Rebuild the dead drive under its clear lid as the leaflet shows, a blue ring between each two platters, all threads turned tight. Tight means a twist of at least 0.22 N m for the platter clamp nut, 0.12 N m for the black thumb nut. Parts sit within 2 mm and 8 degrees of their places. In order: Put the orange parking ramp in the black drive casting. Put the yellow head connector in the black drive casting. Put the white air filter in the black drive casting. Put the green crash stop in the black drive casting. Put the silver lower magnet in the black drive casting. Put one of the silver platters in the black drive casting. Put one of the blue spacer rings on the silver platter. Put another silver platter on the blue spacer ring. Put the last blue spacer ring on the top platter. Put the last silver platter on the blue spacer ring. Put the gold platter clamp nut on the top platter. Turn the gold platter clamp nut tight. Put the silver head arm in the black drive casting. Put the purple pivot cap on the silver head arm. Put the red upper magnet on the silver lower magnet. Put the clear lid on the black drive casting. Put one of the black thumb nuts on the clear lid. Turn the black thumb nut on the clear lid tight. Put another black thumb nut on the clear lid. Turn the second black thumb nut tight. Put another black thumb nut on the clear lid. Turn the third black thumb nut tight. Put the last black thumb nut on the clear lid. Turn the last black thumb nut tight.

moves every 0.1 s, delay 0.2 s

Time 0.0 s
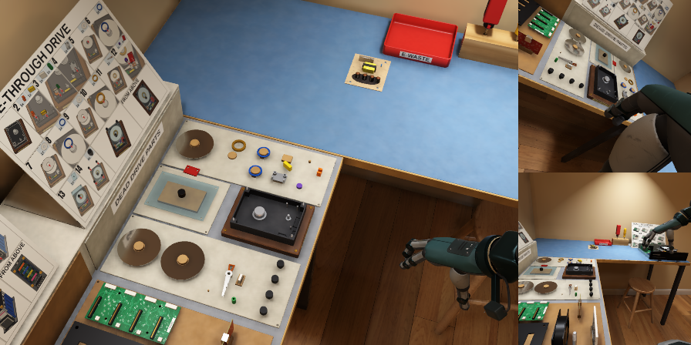C552 R571735372499600499428500569096t515488623i521606624m504606625e656656297

hold
R500499500
R500495500e500495500
R500489500e500489500
R500483500e500482500
R500479500e500479500
R500475500e501478499
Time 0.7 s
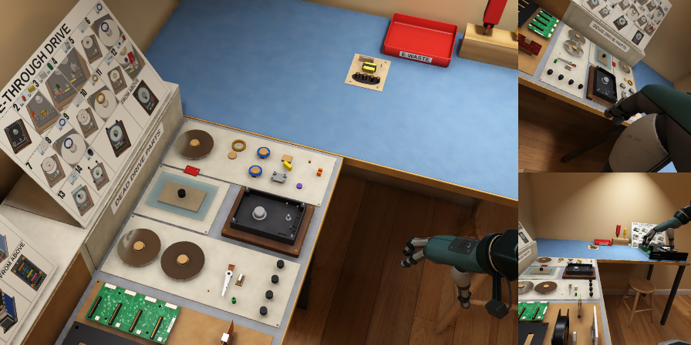C552 R571732372499600499428500569096t515488623i521606624m504606625e656652297

R500473500e501479499
R500475500e501479499
R500477500e500478500
R500478500e500477500
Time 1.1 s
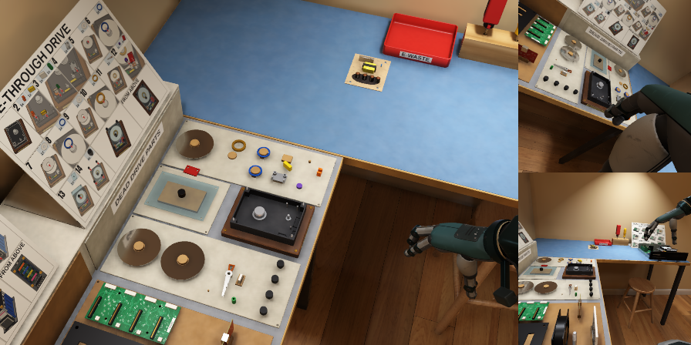C552 R571721372499600499428500569096t515488623i521606624m504606625e656643297

R500478500e500477500
R500478500e500478500
R500479500e500478500
R500478500e500478500
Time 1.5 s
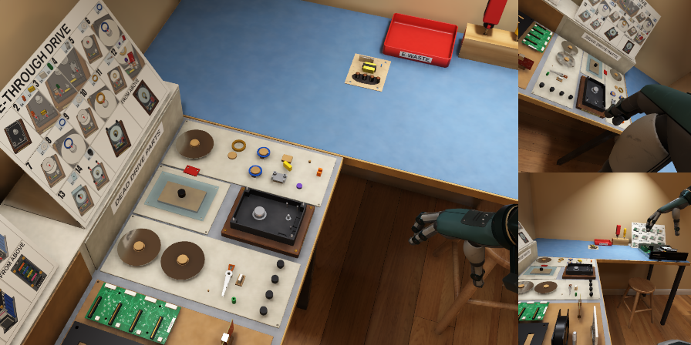C552 R571712372499600499428500569096t515488623i521606624m504606625e656634297

R500478500e500478500
R500479500e500478500
R500479500e500478500
R500478501e500478500
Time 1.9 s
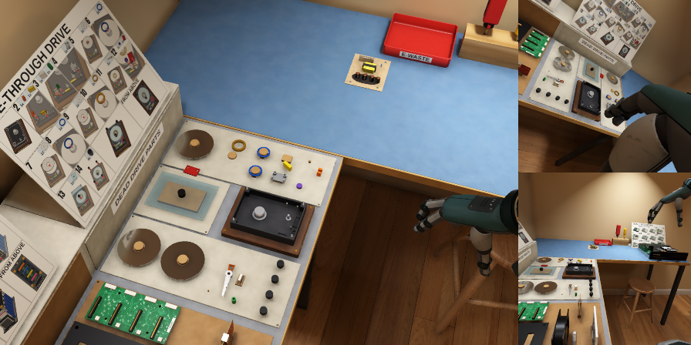C552 R571703372499600499428500569096t515488623i521606624m504606625e656625297

R500478501e500478500
R500478500e500478500
R500478500e500478500
R500479500e500478500
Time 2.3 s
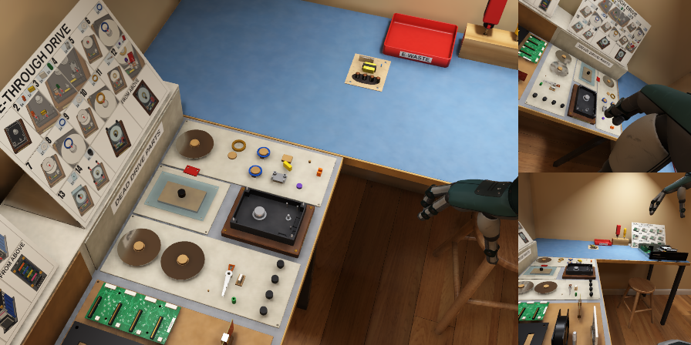C552 R571694372499600499428500569096t515488623i521606624m504606625e656616297

R500479500e500478500
R500479500e500478500
R500481500e499478501
R500486500e498480501
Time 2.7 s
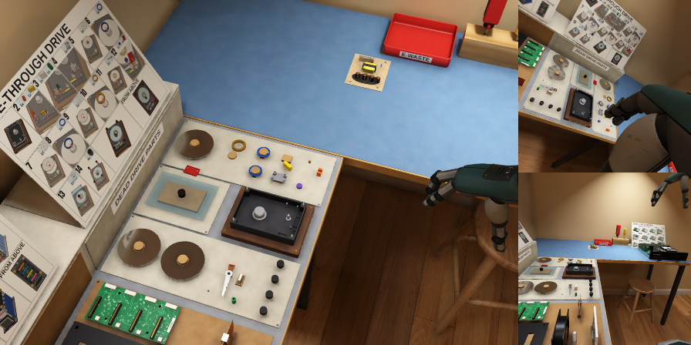C552 R571685372499600499428500569096t515488623i521606624m504606625e656607297

R500492500e499487501
hold
hold
hold
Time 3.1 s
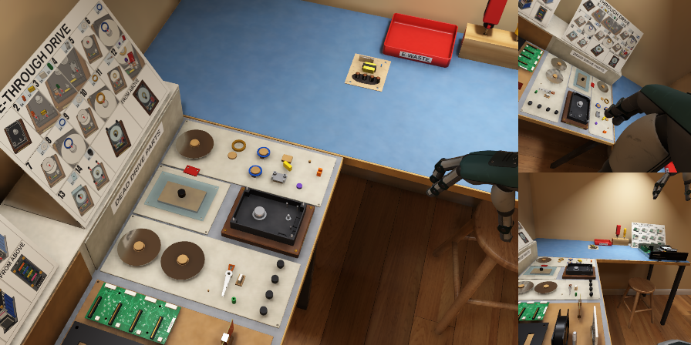C552 R571680372499600499428500569096t515488623i521606624m504606625e656601297

hold
hold
B500500495
B500500483
B500500468
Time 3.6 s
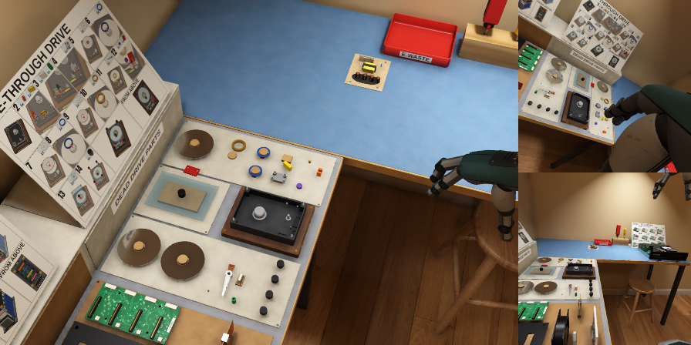C552 R571680372499600499428500570096t515488623i521606624m504606625e656601297

R500500501 B500500454
B500500443
B500500433
B500500426
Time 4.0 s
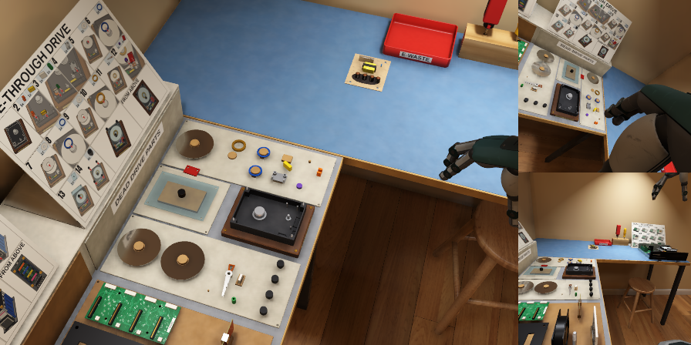C552 R579680382499600500437500578096t515488623i521606624m504606625e655601297

R501500501 B500500422
B500500421
B500500424
B500500429
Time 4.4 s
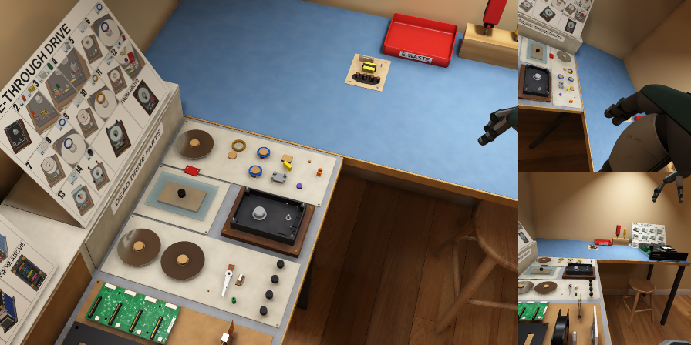C552 R598680397499600500455500589096t515488623i521606624m504606625e653601298

B500500436
B500500447
B500500459
R500500499 B500500473
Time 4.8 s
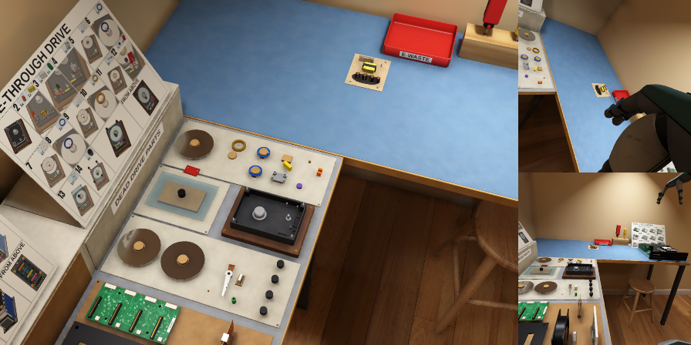C552 R616680407499600500473500596096t515488623i521606624m504606625e652601300

R499500499 B500500487
B505500493
B514500489
B526500478
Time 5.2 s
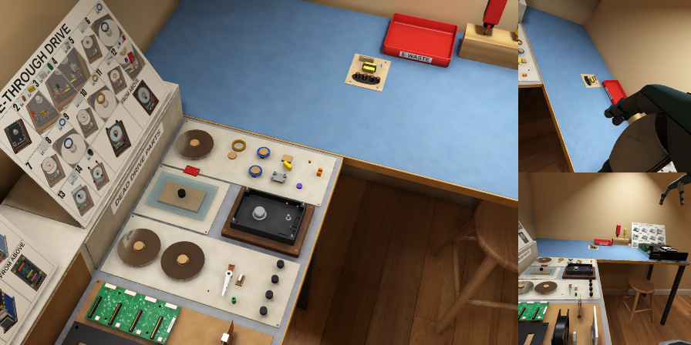C552 R621680409499600500478500597096t515488623i521606624m504606625e651601300

R498501503 B537499467
B548498458
B556498451
R500500502 B562497447
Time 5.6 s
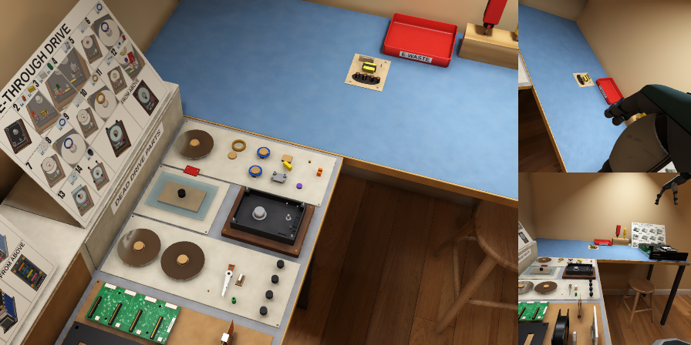C552 R620680422499600500486500599096t515488623i521606624m504606625e640601311

B566496441
B570496438
B571496439
B570496440
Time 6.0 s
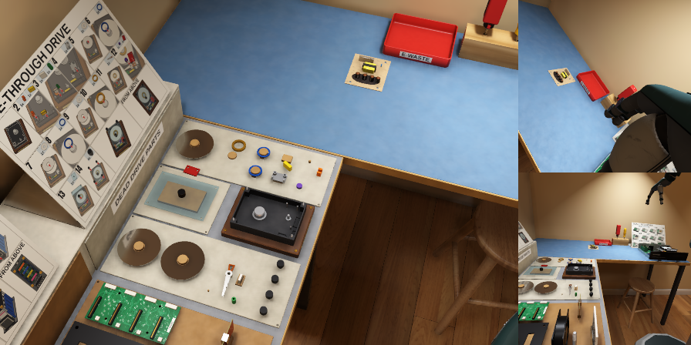C552 R621680446499600500503500600096t515488623i521606624m504606625e623601333

B566496443
B561497448
B554497454
B545498461
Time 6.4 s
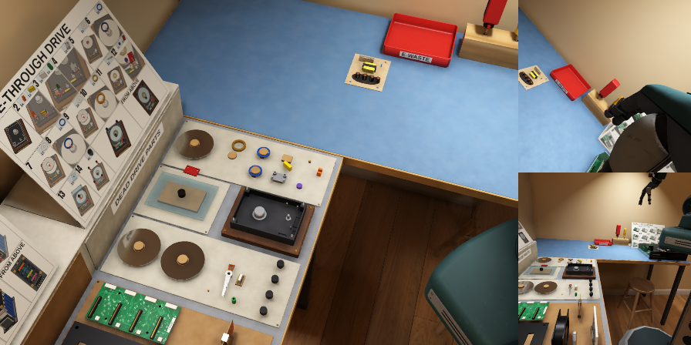C552 R626680471499600500519500598096t515488623i521606624m504606625e610601359

B535499470
B523499481
B512499489
R500499498
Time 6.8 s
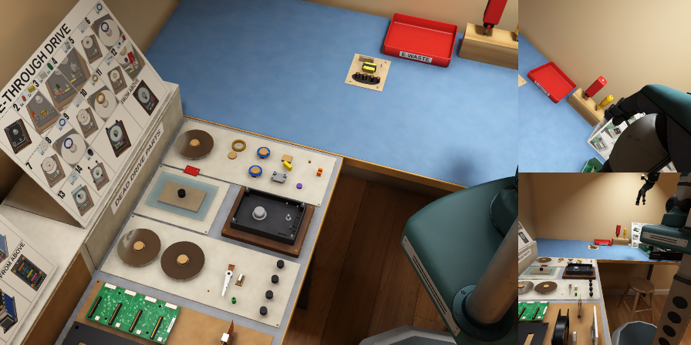C552 R631680484499600500528500596096t515488623i521606624m504606625e604601374

hold
hold
hold
B500500500
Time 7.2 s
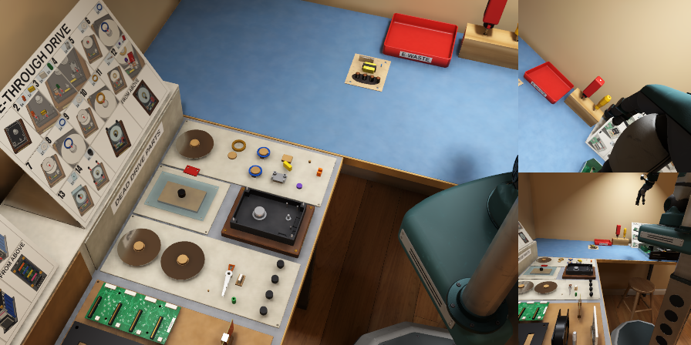C552 R631680485499600500528500596096t515488623i521606624m504606625e604601375

Rm500497500
Ri498500500m500480498
Ri496500500m500453483
Ri495500500m502444459
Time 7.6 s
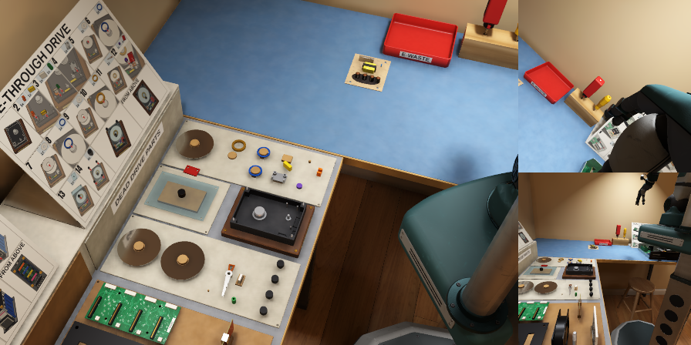C552 R631680485499600500528500596096t515488623i521606624m504600625e604601375

Rm502461454
Ri498500500m502485467
hold
hold
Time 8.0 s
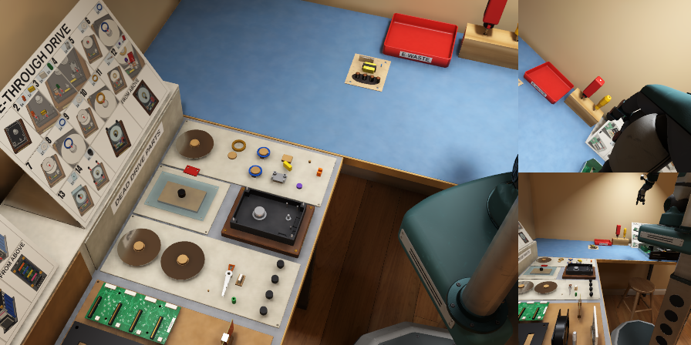C552 R631680485499600500528500596071t515488623i516604624m506544578e604601375

R493505500500498500500t500502501i499498501
R483510500500495500500t500512501i500489501
R470518501500491500500i500488501
R460524501500488500500t500512501i500488499
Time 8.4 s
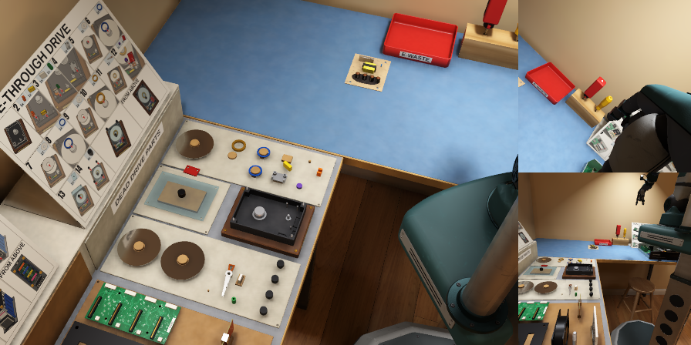C552 R628682485499600500525500597067t515490624i515601625m506544574e605601375

R451530501500486500500t500507499i500488489
R445533501500484500500t500504497i500486482
R442534501500483501500t500506493i501490485
R441535501500483501500t500511486i500498493
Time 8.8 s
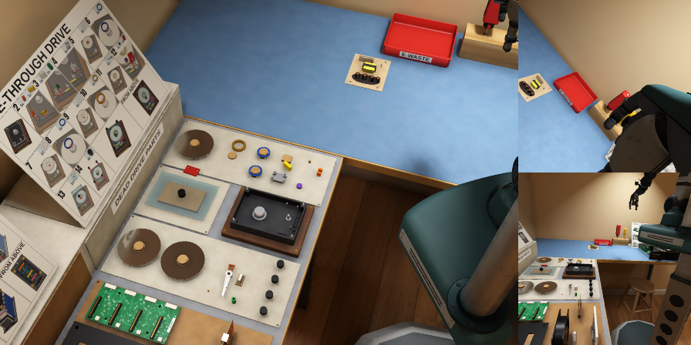C552 R611693485500600500507500600044t515504624i515581615m506544574e608600378

R441535501500483501500t500510484i500499498
R440535500500483501500t500506494i500499499
R440535498500484501500t500507502i501490497m500500498
R440535496500484501500t500502497i500499500m500499500
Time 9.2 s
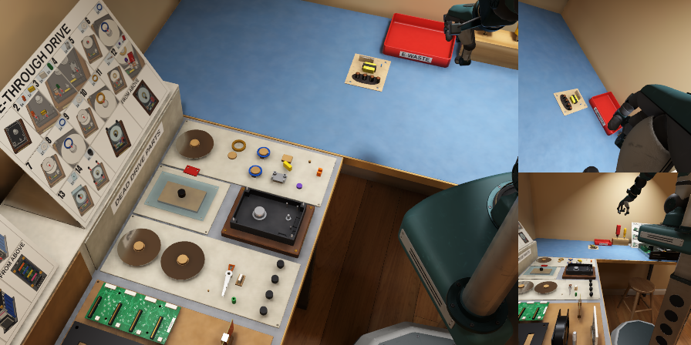C552 R589708486500600500483500599030t516515609i516577607m506544574e609599391

R441535493501484501500t500504497i501496499m500500499
R441536491501485501500t500498495i499505501m500500501
R442536489500485501500
R442536487500485501500
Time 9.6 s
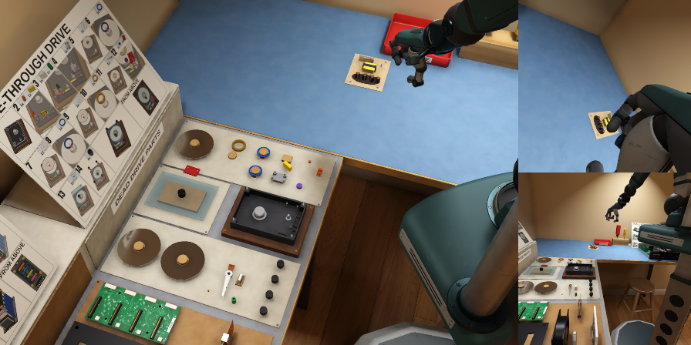C552 R567722484500600500462500592024t516519608i517573607m506543574e602601407

R444537483500486501500
R445537481500486501500
R446537480500486501500
R445537479500486501500
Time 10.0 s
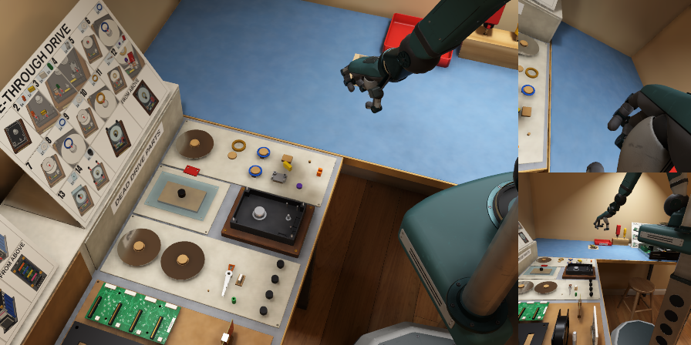C552 R545737479501600500444501583028t516517607i516577607m506543574e589607421

R446537478500487501500
R448536478500488501500
R451534479500489501500
R456531481500490501500
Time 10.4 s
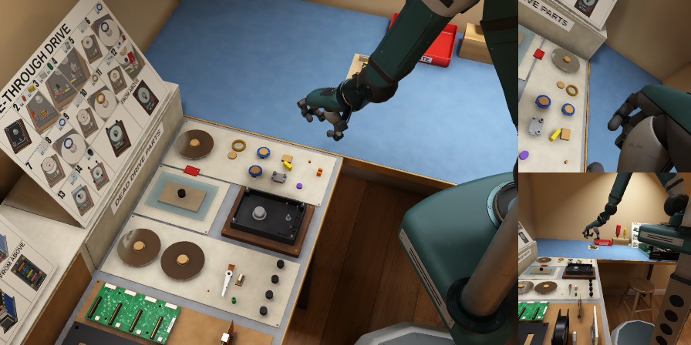C552 R524752471501600500429501571029t516517607i516577607m506544574e571618429

R466524485500493501500
R476516490500495501500
R487507494
R495503497
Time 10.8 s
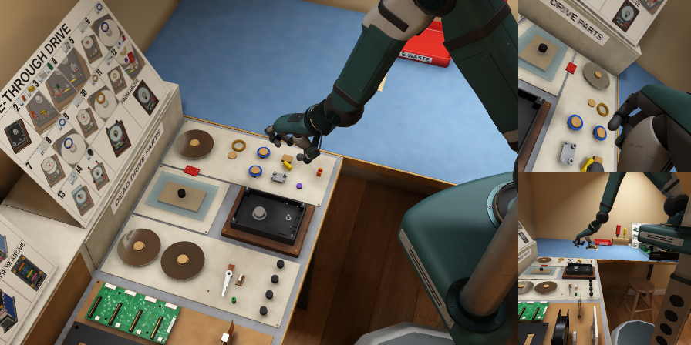C552 R510762465501600500422501563029t516517607i516577607m506544574e560627430

hold
hold
R504499501502498499500t501505500i501494501
R508499503504496499500t501512500i501488501
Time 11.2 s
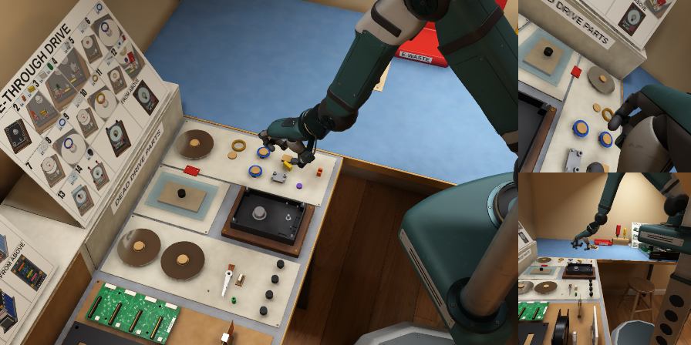C552 R509763465500600500422500562029t516517607i516577607m506544574e559628430

R513503505506495498500i501489500
R516509507507494497500t500501499i500499499
R519515508507493496500t500505497i501494496m500500498
R519518508507493496500t501502500i500498500m500501500
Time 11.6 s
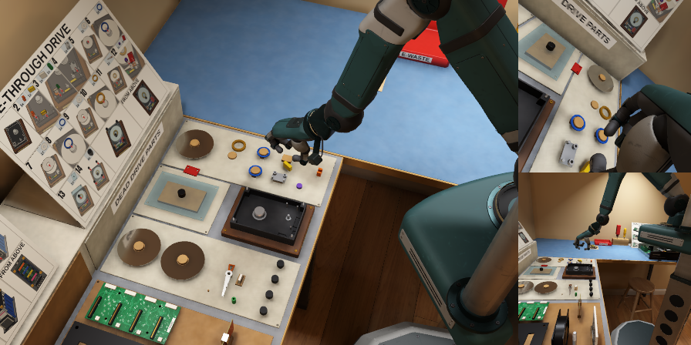C552 R514764467503600507418498557013t517527607i517567608m506543574e560628432

R519519507507493496500t500501499i501494499m500500499
R519521507508493496500t501509497i502488496m500500497
R518521507508493496500t500501500i500499500m500500501
R518521508508493495500i499505502m500500502
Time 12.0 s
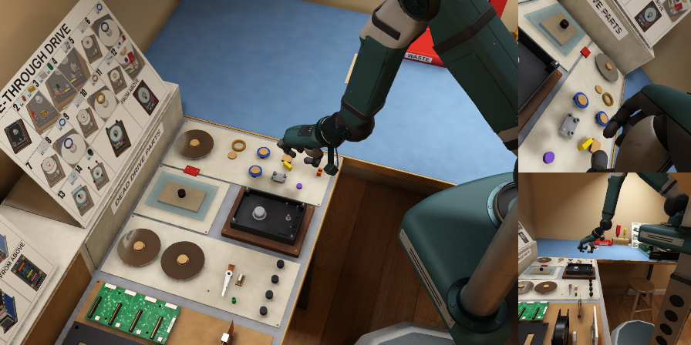C552 R522772470507598518412498548007t517530605i518560606m506544572e558634438

R518520508507494495500t500496502m500500502
R518520508507494496500m500500501
R516518506506495496500
R512514505505496497500
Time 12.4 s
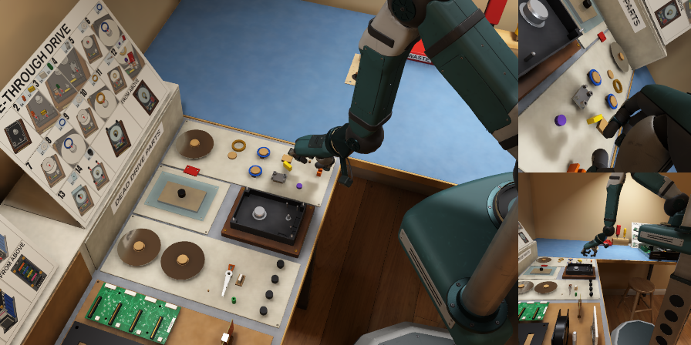C552 R529780473512595529408499539010t517530606i518565607m506544574e557642444

R507507503
hold
R501500500
hold
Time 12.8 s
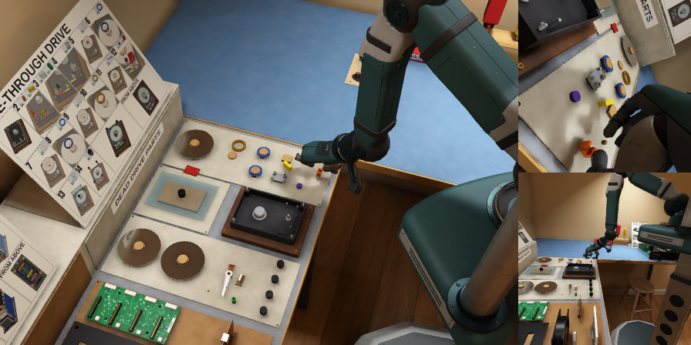C552 R532784475513593534407500536010t517529606i518565607m506544574e557645446

R500501500
R501506500501499500500
R501511500
R501509500501499499500
R500504501
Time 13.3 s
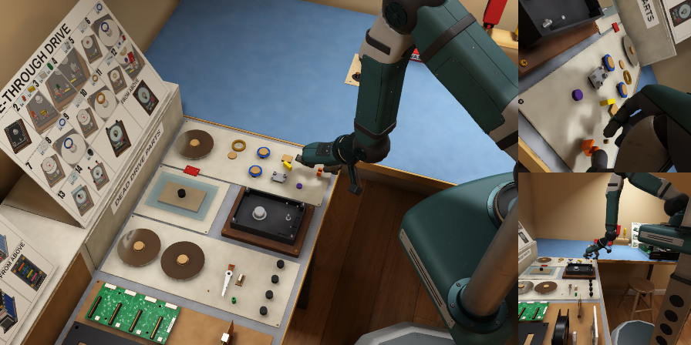C552 R532786475513593535407500536010t517529606i518565607m506544574e556648447

hold
hold
Rt500505500i500495500
hold
hold
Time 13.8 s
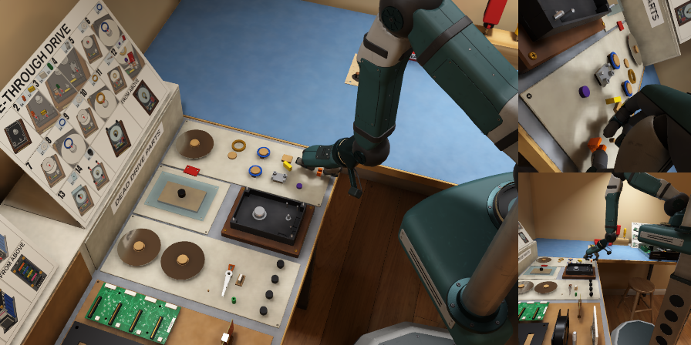C552 R532787475513593535406500535010t517529606i518565607m506544574e556649448

Ri500495500
hold
Rt500501500i500495500
Rt500502500i501495500
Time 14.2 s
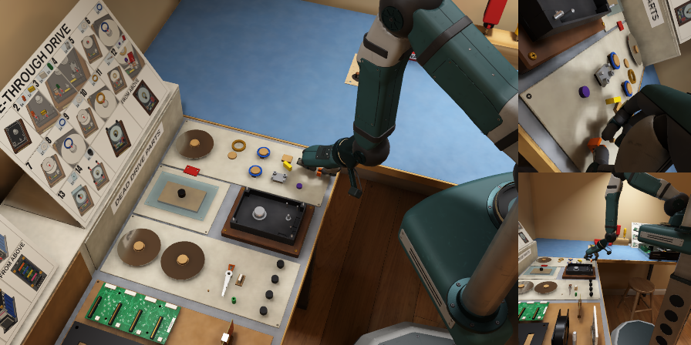C552 R532787475513593535406500535002t517534606i518559608m506544574e556649448

Rt500503500i501495500
Rt500499500i500499500
Rt500500499i500498498m500500499
Rt501503498i501496497m500500497
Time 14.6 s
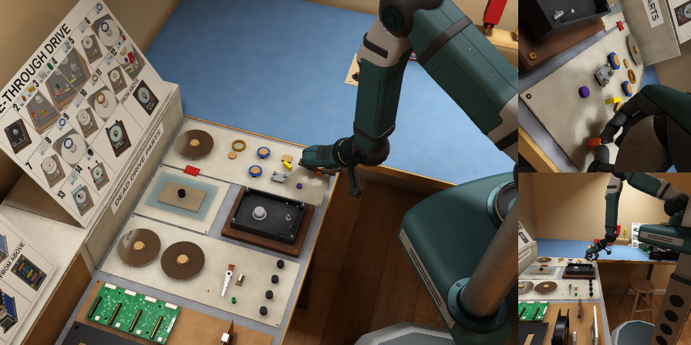C552 R532787475513593535406500535000t517536607i519555609m506544574e556649448

R500500500t501503498i501497498
R500500500501499500500t501504499i501497499m500500497
R500500499509491498500t500502499i500498499m500500497
R500500498518483496500m500500497
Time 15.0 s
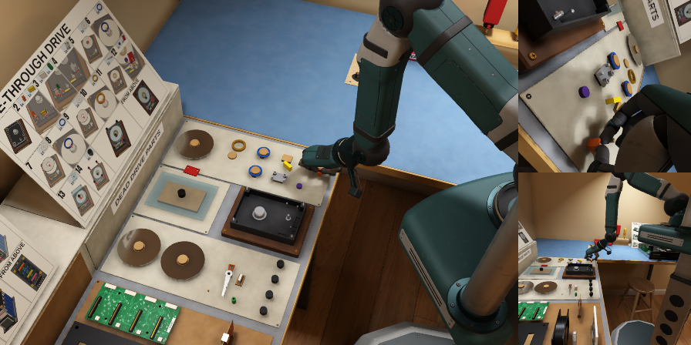C552 R532787475513593535406500535000t518535606i519554608m506544572e556649448

R500501497525478495500m500500497
R501502497528479495500t500503499i500497499
R501502497519486497500t501503499m500500498
Rt501504499m500500498
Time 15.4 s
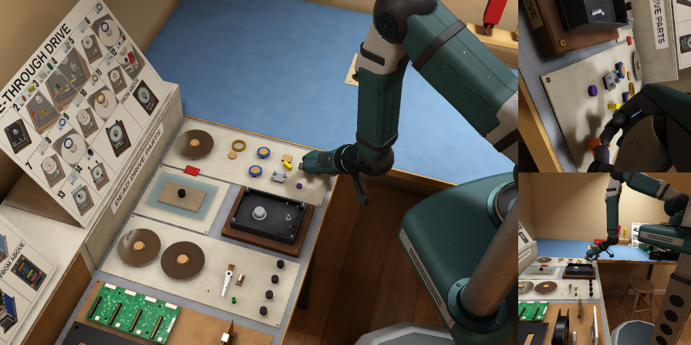C552 R532787475507579561401499512000t517535606i519554608m506544568e552656448

R500501500502499500500i501496498m500501498
Rt501504498m500501498
Rm500501498
Rt501503499
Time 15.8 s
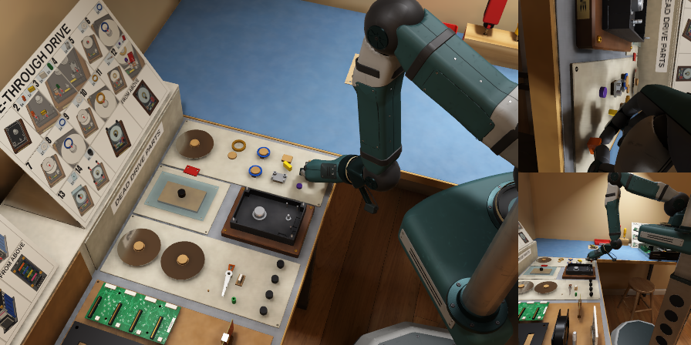C552 R532786475502571570400500503000t517535606i519554608m507544566e551658448

Rt500501500i500499500m500499500
Rt500499500i500501500m500499501
Rt500496501i499503500
Rt500494501i499506500m500500501
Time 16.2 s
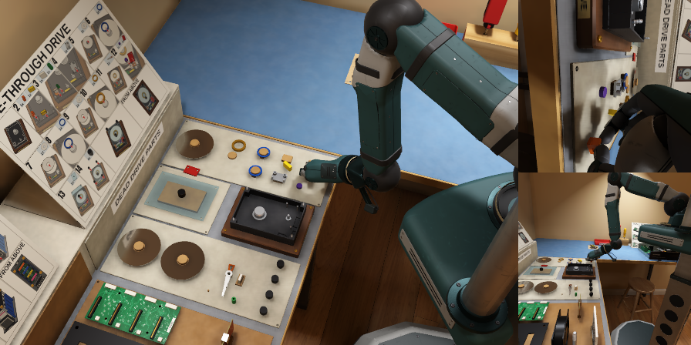C552 R532786475502571570400500503000t517535606i519555608m507544564e551658448

Rt500491501i499511499m500500504
Rt500497500i499508500m500500506
Ri500504500m500500506
R500499500m500500505
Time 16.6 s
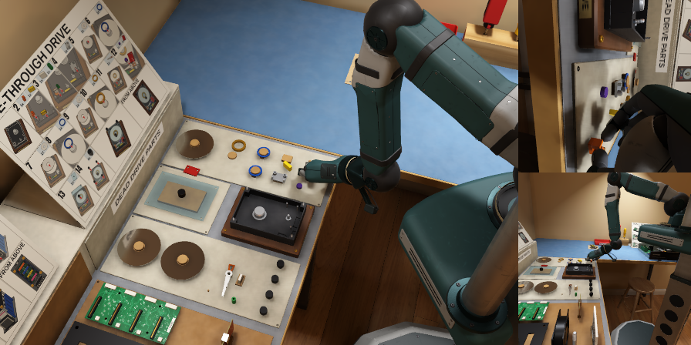C552 R532787475502571570400500503011t517528607i518563608m507544567e551659449

R500493500
R500488500
R501490500m500500501
hold
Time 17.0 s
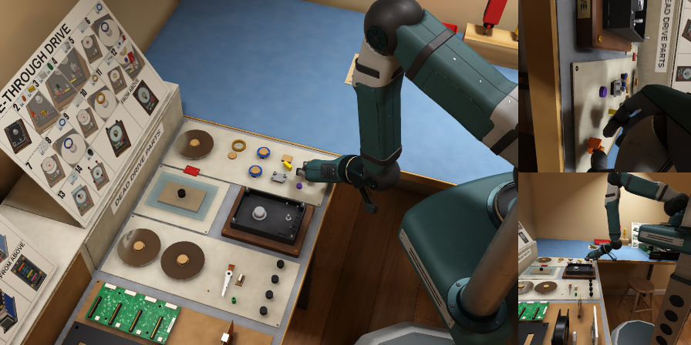C552 R532785475502571570400500503011t517529607i518565608m507544573e552656448

hold
hold
R500499500497503503500t500499500i499501500
R500499500493507506500
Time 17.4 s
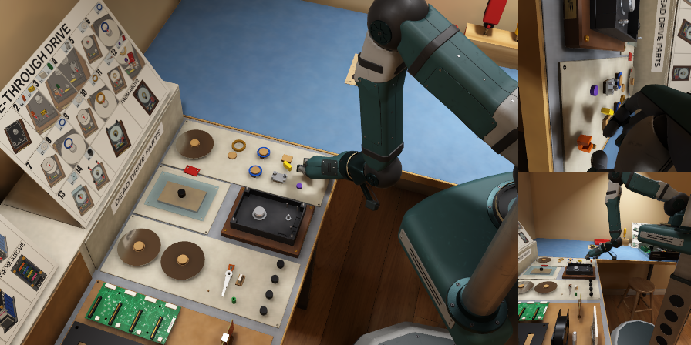C552 R532783475503571570400500504011t517529607i518565608m507544574e552655448

R501498501490510508500
R501498501488512509500
R502498501487513509500
R502499501487513510500
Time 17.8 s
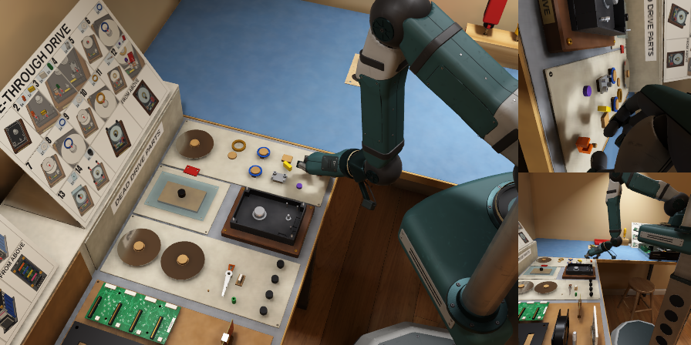C552 R532783475503580560402491517012t517528607i517566608m507544574e553653448

R502500501488513510500
R502500501488513510500
R502499501488513510500
R502499501488514510500
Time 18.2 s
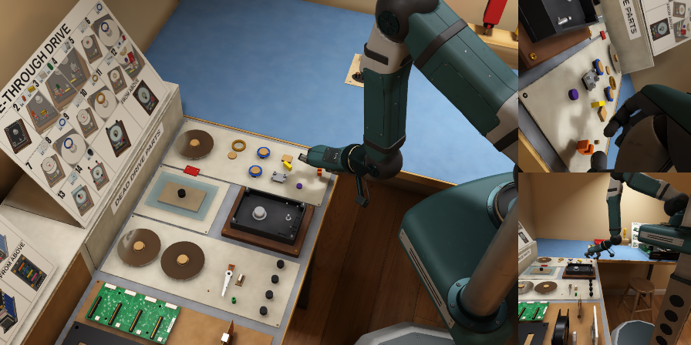C552 R533783475501589545409483537012t517528607i517566608m507544574e555651449

R502500501488514510500
R502501501489514510500
R502500501489514509500
R503500501489514509500
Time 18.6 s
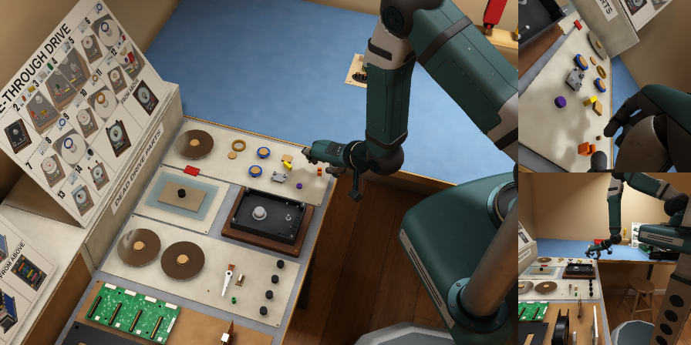C552 R533783474495595529421478558012t517528607i517566608m507544574e557650450

R503500501489514510500
R503500501489514510500
R503500501489514510500
R503501501489514510500
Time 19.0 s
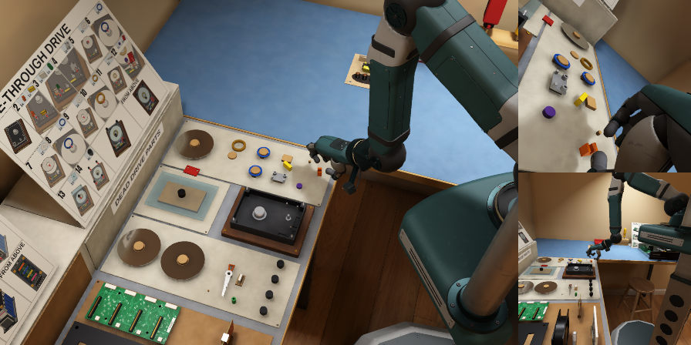C552 R534783474486598516438479575012t517528607i517566608m507544574e559650451

R503501500489514509500
R503501500490514509500
R503501501490515510500
R503501501490515510500
